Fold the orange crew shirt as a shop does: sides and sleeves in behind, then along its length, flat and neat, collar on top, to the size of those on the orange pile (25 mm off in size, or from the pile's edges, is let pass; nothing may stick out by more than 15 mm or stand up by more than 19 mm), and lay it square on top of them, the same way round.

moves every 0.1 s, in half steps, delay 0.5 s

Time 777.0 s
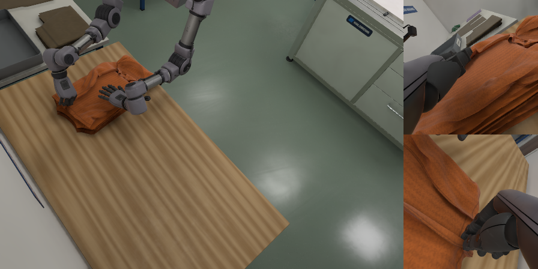C557 R388817481476597495569514428000t513546625i521555627m505550626r489547622l472549610e427754563 L447818486483597519573526437030t556396574i530357597m505347602r480355598l456378585e514777525

R496506492496500504500
R496506492494500506500
R496508494
R498506494496500504500
hold
R500502498
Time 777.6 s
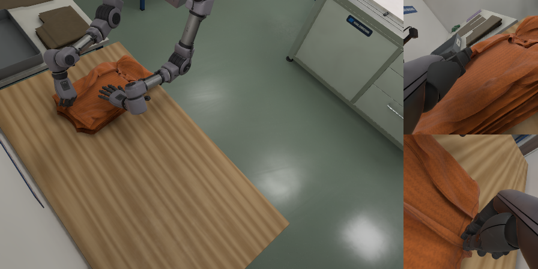C557 R388818480473596493568514428000t513546625i521555627m505550626r489547622l472549610e427754563 L447818486483597519573526437030t556396574i530357597m505347602r480355598l456378585e514777525

hold
hold
hold
hold
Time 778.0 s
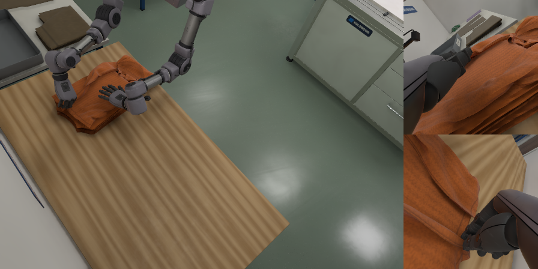C557 R387819479470595490568514428000t513546625i521555627m505550626r489547622l472549610e427755563 L447818486483597519573526437030t556396574i530357597m505347602r480355598l456378585e514777525

hold
R502502502
R502504506504500498500
R504504508506500496500
R502504508506500496500
R504506508506500496500
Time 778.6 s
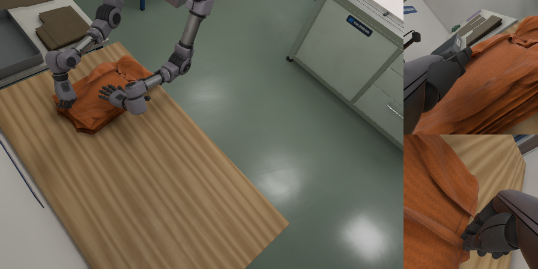C557 R387820478470595490568514428000t513546625i521555627m505550626r489547622l472549610e427755563 L447818486483597519573526437030t556396574i530357597m505347602r480355598l456378585e514777525

R504506508506500496500
R504506508504500496500
R502504506504500498500
R502504504
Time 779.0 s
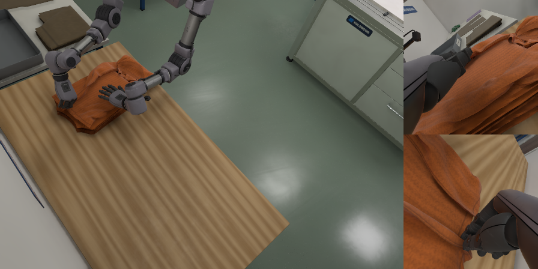C557 R388821480472596493568515428000t513546625i521555627m505550626r489547622l472549610e427754563 L447818486483597519573526437030t556396574i530357597m505347602r480355598l456378585e514777525

hold
hold
hold
hold
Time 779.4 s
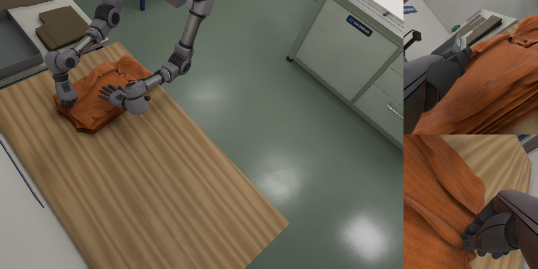C557 R388822482474597496568515429000t513546625i521555627m505550626r489547622l472549610e426754563 L447818486483597519573526437030t556396574i530357597m505347602r480355598l456378585e514777525

hold
R502500502
hold
hold
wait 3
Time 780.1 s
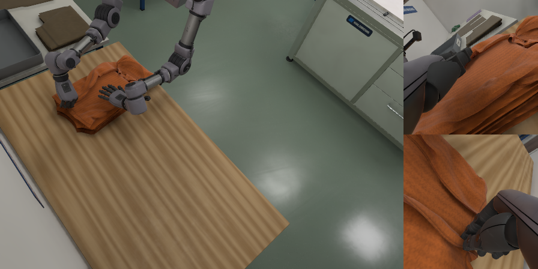C557 R388822482474597497568516429000t513546625i521555627m505550626r489547622l472549610e426754563 L447818486483597519573526437030t556396574i530357597m505347602r480355598l456378585e514777525

R502498498i498479491
R504496496t504520491i499486494m500497497r500505501l499505500
R504498496t502499498i500501499m500509501r499513501l498510500
R504498496t502486500i501508498m500513500r499516500l496518501
R504498496t502481500i501510498m500510500r499511500l498511500
R504498494t501481500i501510499m500509500r499508499l499505499
R504498494t500491500i500504500l499503499
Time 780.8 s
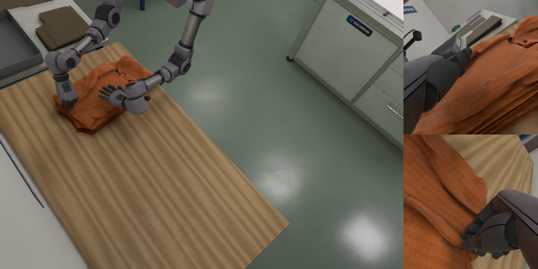C557 R389822482474597497568516429000t513546625i521556627m505550626r489547622l472549610e426754563 L447818486483597519573526437030t556396574i530357597m505347602r480355598l456378585e514777525

R504496496500500498500t500498500m500503500r500503500
R500484504
R498474510498500496500t500502500
R498470512498500494500
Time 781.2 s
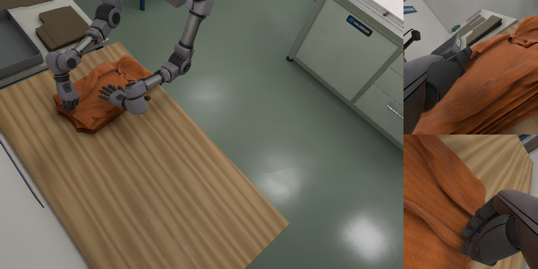C557 R390821481474597497568516429015t515532624i522564625m505562626r488562622l468564610e427753562 L447818486483597519573526437030t556396574i530357597m505347602r480355598l456378585e514777525

R496470514500500494500
R496468512500500494500
R496470514500502494500
R492474520500502494500
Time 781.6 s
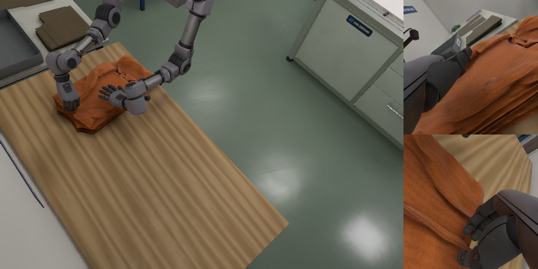C557 R390819481475597496568515429023t515527624i522566625m505566626r488566622l468567609e428754563 L447818486483597519573526437030t556396574i530357597m505347602r480355598l456378585e514777525

R486478524500502494500
R482478530500502492500
R478474536500502492500
R476472540500504490500
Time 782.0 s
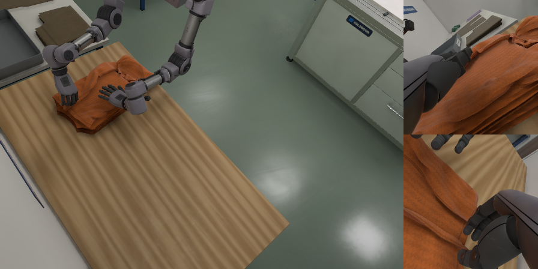C557 R390812483480598495569511428022t515528624i522566625m505566626r488566622l468567609e428757565 L447818486483597520573526437030t556396574i530357597m505347602r480355598l456378585e514777525

R475470542500504490500
R474472540500504490500
R476472538500504490500
R480476534502502492500
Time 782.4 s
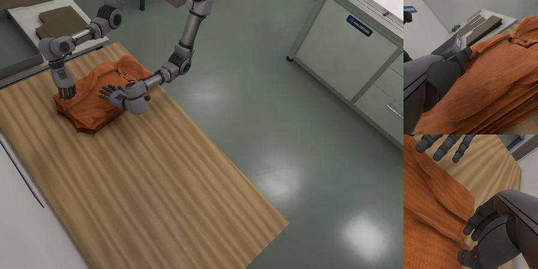C557 R387807489484599495568507427022t515528624i522566625m505566626r488566622l468567609e426760569 L447818486483597520573526437030t556396574i530357597m505347602r480355598l456378585e514777525

R484482526502502494500
R492490514500502496500
hold
hold
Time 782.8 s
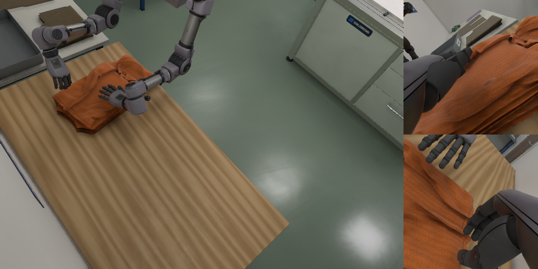C557 R382800498491599495566502425022t515528624i522566625m505566626r488566622l468567609e421763574 L447818486483597520573526437030t556396574i530357597m505347602r480355598l456378585e514777525

hold
R498500500
hold
R498500500
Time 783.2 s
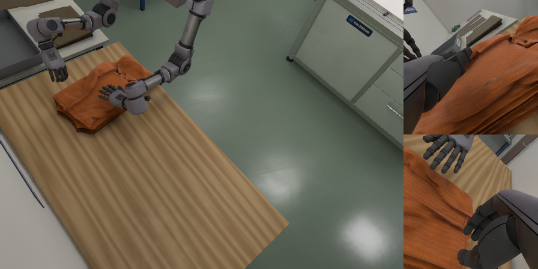C557 R380797503495600495565500424022t515528624i522566625m505566626r488566622l468567609e419764577 L447818486483597520573526437030t556396574i530357597m505347602r480355598l456378585e514777525

hold
R498500500
hold
hold
hold
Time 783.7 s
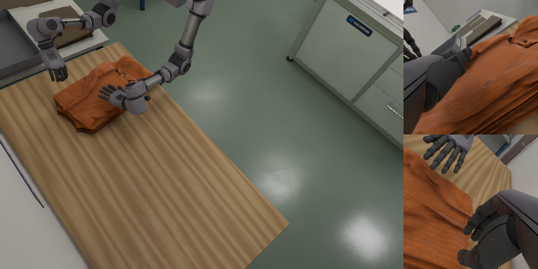C557 R379797503495600495565500424022t515528624i522566625m505566626r488566622l468567609e419764577 L447818486483597519573526437030t556396574i530357597m505347602r480355598l456378585e514777525

R504502508498502498500
R508504518498506496500
R512508526496510494500
R512510526496510492500
R512510528496510492500
R512508528496510494500
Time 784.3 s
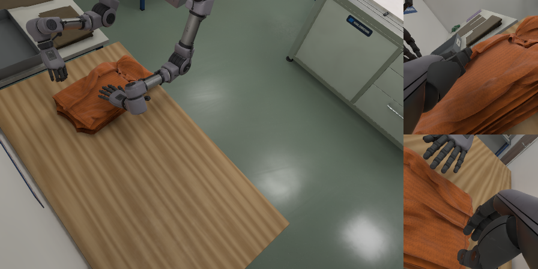C557 R379797503495600495565499424022t515528624i522566625m505566626r488566622l468567609e419765578 L447818486483597519573526437030t556396574i530357597m505347602r480355598l456378585e514777525

R512508526496510494500
R510508520496508494500
R504504510
hold
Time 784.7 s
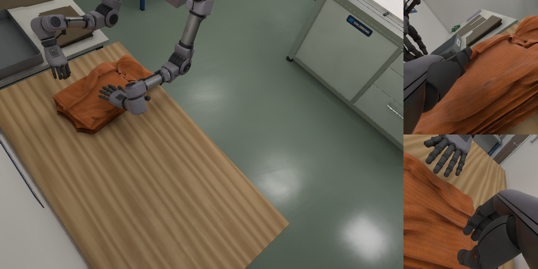C557 R382799509500600492559493419022t515528624i522566625m505566626r488566622l468567609e421770585 L447818486483597520573526437030t556396574i530357597m505347602r480355598l456378585e514777525

hold
R500500500
hold
hold
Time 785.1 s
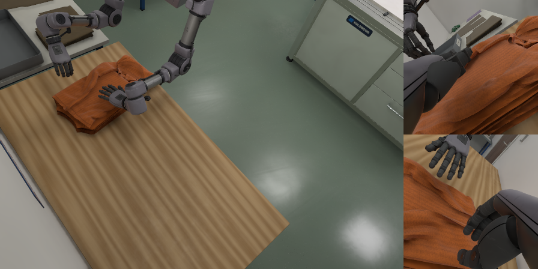C557 R384800513503599489554489416022t515528624i522566625m505566626r488566622l468567609e423774590 L447818486483597520573526437030t556396574i530357597m505347602r480355598l456378585e514777525

Rt504501500i500504501m500501500
Rt527513498i502523501m500512503r500505501l500501500
Rt546532485i505549492m500545502r498527502l498511500
Rt546549469i506560481m500564493r495556493l493531494
Rt521557457i505549476m500568476r494567478l490545484
Rt496546464i503527482m500542478r495550475l492537482
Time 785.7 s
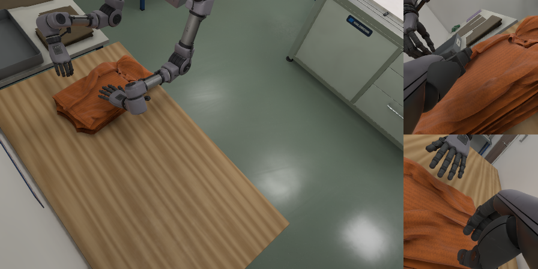C557 R384800513503599489554489417022t516529624i522566625m505566626r488566622l468567609e423774590 L447818486483597519573526437030t556396574i530357597m505347602r480355598l456378585e514777525

Ri501512489m500519486l495524483
Rt492510493i501507493m500509492r499507492l498511490
Rt495504498r500502497l499506493
R506506506498502498500t496503499m500503496l499503497 L502502504500494502500
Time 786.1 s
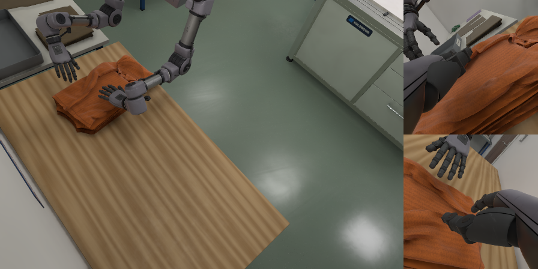C557 R384800513503599489554489417039t571575596i528628610m505630621r483619617l461596604e423774590 L447818486483597519573526437030t556396574i530357597m505347602r480355598l456378585e514777525

R516518516494506496500i500501499 L504504510500486504500
R526530526492508494500 L506506516500480504500
R528532526492508494500t501500500m500499500l500500499 L506506518502478504500
R526530524492508494500t501500500m500499500l500499500 L504506518502476506500
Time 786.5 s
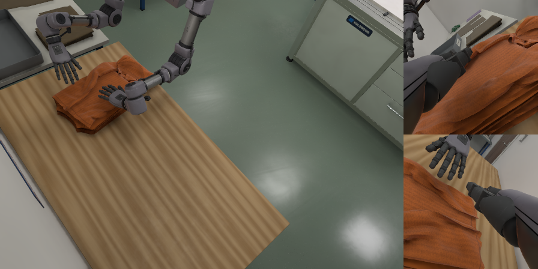C557 R384800513503599489554489417031t559602575i530642598m505653603r480643599l456621587e423774590 L447818486483597519573526437030t556396574i530357597m505347602r480355598l456378585e514777525

R526530524490510494500m500504495 L504506516500476506500
R526530526490510494500t498501500 L504506518500478504500
R526530526492508494500t499500500 L504506518500478506500
R526530524492508494500 L502506518500478506500
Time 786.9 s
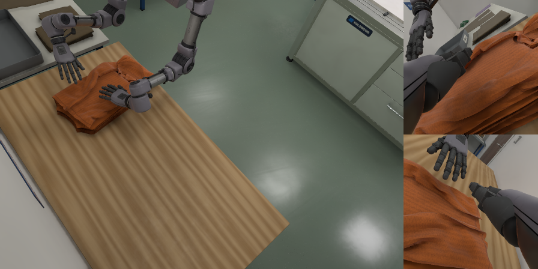C557 R389805518506599484549483415028t556604575i530643597m505650607r480644598l456622586e428778598 L448819489478596517580528447030t556396574i530357597m505347602r480355598l456378585e520780531

R528530524492508494500m500499500 L504506518500478504500
R526530526490508494500 L504506518500478506500
R526530524490508496500m500503496 L504506518500478506500
R526530524492510494500m500506493 L504506518500478506500
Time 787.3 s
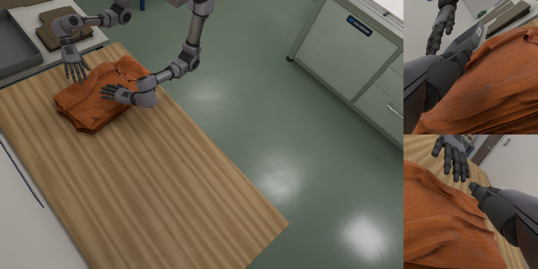C557 R395811523509597477542475413028t556604574i530643597m505651606r480644598l456621585e435782609 L448820492471595513587532462030t556396574i530357597m505347602r480355598l456378585e527783540

R526530524492510494500 L504506516500478504500
R522534520490508496500 L502514514502480506500
R514540508490506496500 L500532512500488508500
R508546498492508496500m500499500 L498544506500492508500
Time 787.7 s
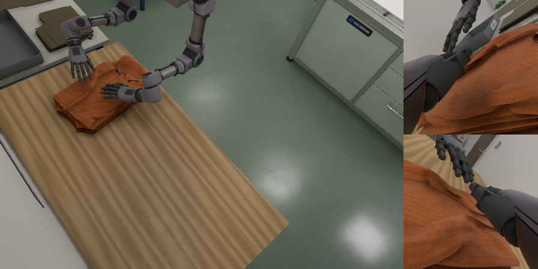C557 R401818528511595469535467412027t556604574i530643597m505647609r480644598l456621585e442784619 L449822496466594508591535477030t556396574i530357597m505347602r480355598l456378585e532784549

R506546496492508498500 L494546504500494510500
R506538498494504498500m500499500 L498540504500494508500
R504526500496502498500m500505494 L500526504
R500516500 L498516500
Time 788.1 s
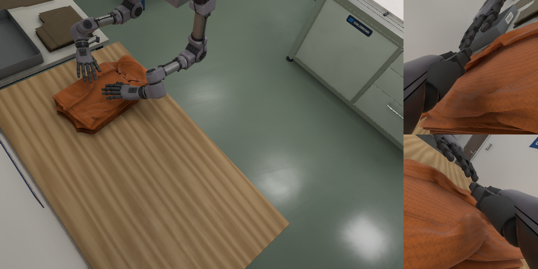C557 R406826531513592462528460413028t556604574i530643597m505651605r480644598l456621585e446784626 L450826499461592504591539490030t556396574i530357597m505347602r480355598l456378585e535784558

R498516500 L498516498
R500518500 L500518500
R500518500 L502518502
R500516500 L500516500
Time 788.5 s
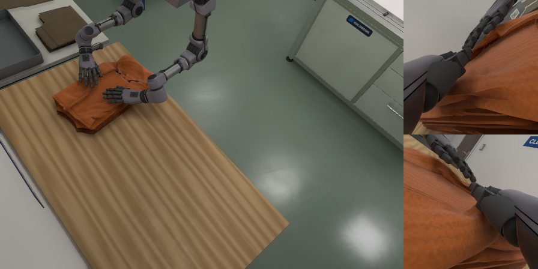C557 R407834530513590458524456414026t556604574i530643597m505647609r480644598l456621585e447784627 L449834500456590503590544494030t556396574i530357597m505347602r480355598l456378585e536784559

R500514500 L500514500
R500510500 L500510500
hold
Rm500499500
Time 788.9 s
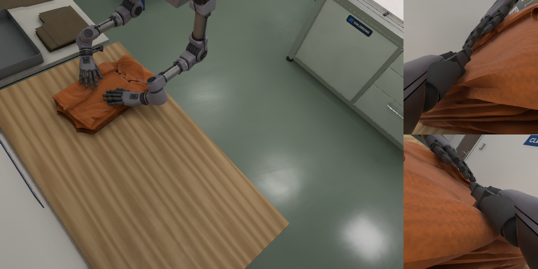C557 R407837530513590457524456414028t556604574i530643597m505650606r480644598l456621585e446784627 L449837500456590502590544494030t556396574i530357597m505347602r480355598l456378585e536784558

Rm500504495
Rm500505493
Rt500501500m500506491
Rm500504495
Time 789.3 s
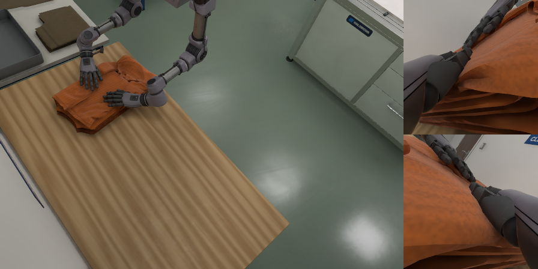C557 R407839530513590457524456414028t556604574i530643597m505650606r480644598l456621585e445784627 L449839500456590503590544494030t556396574i530357597m505347602r480355598l456378585e535784557

Rm500499500
R502500500t501500500m500499500
Rt501500500m500499500
Rm500504494
R500502500t498500500m500505493
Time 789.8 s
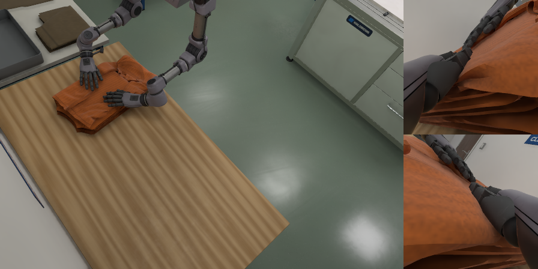C557 R406839530513590457524456414029t556604574i530643597m505652604r480644598l456621585e445784627 L449839500456590502590544494030t556396574i530357597m505347602r480355598l456378585e535784557

Rt499500500m500506492
Rm500500499
hold
hold
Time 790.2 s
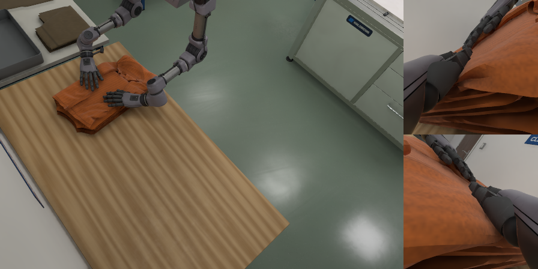C557 R407839530513590457524456414027t557604574i530643597m505649608r480644598l456621585e445784627 L449839499456590502590544494030t556396574i530357597m505347602r480355598l456378585e535784557

R500502500m500505494 L500502500
R500504500m500506492 L500506500
R500508500m500506492 L500506500
R500508500m500501498 L500506500
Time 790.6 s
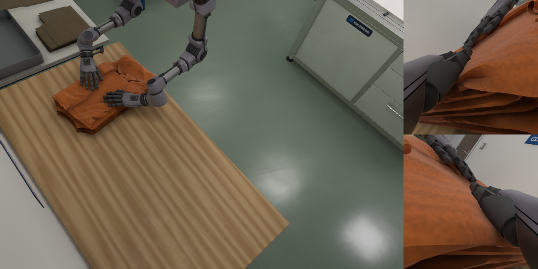C557 R407840530513590457524456414028t555604574i530643597m505650607r480644598l456621585e445784627 L449839500456590502590544494030t556396574i530357597m505347602r480355598l456378585e535784557

R500506500m500500499 L500506500
R500506500m500500498 L500506500
Rm500501497
R500506502m500501497 Lt499499500
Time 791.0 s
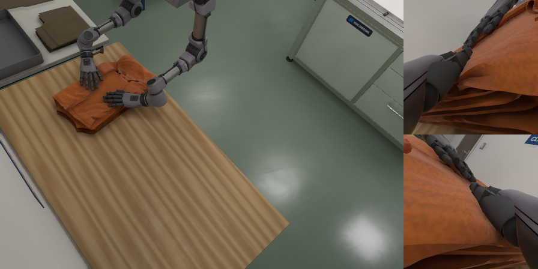C557 R407840530513590457524456414028t555604574i530643597m505651605r480644598l456621585e445784627 L449840500456590503590544494030t556396574i530357597m505347602r480355598l456378585e535784557

Rm500501496
Rm500502495 Ll500501500
Rm500504491 L500502500
hold
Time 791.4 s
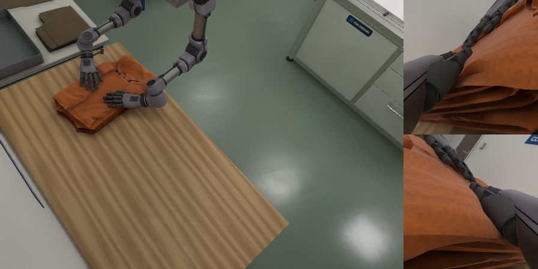C557 R407841530513589457524455414028t555604574i530643597m505651605r480645597l456621585e445784627 L449841499456590502590544494030t556396574i530357597m505347602r480355597l456377585e535784557

Rm500502499 Lt501500500l500500501
Rm500502500
Rm500497506 Lt501501500
Lt499500500
